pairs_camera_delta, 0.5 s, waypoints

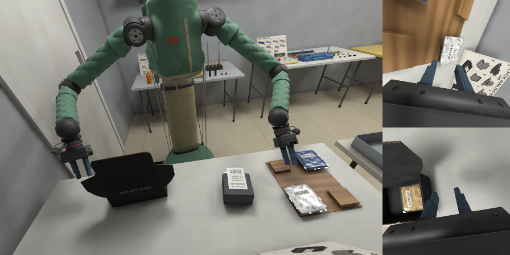R -471 206 753, 25 96 11, -96 26 -5, 36. L 443 154 764, 16 96 -21, 4 -22 -97, 41. Base. Camera 709, -8 -81 -58

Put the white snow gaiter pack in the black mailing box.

R: position x=+0 y=+1 z=+0 | L: position x=+12 y=+93 z=-14 rotation rx=-0.1 ry=+0.0 rz=-0.3 | base forward=+0 left=+0 turn_left=+0.0
